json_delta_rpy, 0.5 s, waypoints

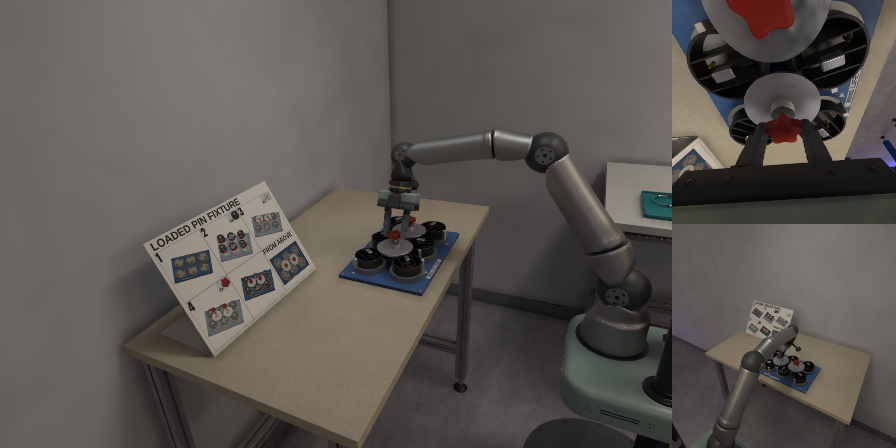R 614 61 104, 1 36 -93, -100 2 0, 40. Base. Camera 162 1132 699, 47 -77 -43, -87 -48 -8

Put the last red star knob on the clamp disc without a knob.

{"arm": {"position": {"x": 0.6, "y": -0.2, "z": -1.6}, "rotation": {"roll": -0.1, "pitch": -0.1, "yaw": 0.0}, "grip": 0.54}, "base": {"forward": 0.1, "left": 0.0, "turn_left": 0.0}}
